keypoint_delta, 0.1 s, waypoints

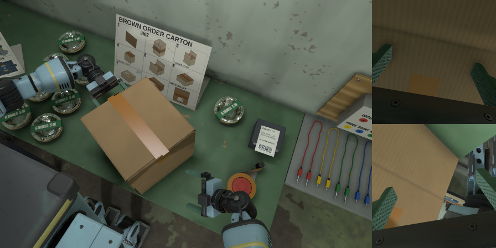R 10 903 159, -70 62 36, 2 52 -86, 110. L -271 888 485, 64 10 -76, 77 0 64, 110. Base. Camera 1054, 0 91 41, 100 0 0

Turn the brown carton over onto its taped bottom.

R469545506555430549407361565 L500502499500499500500499500 B499500500
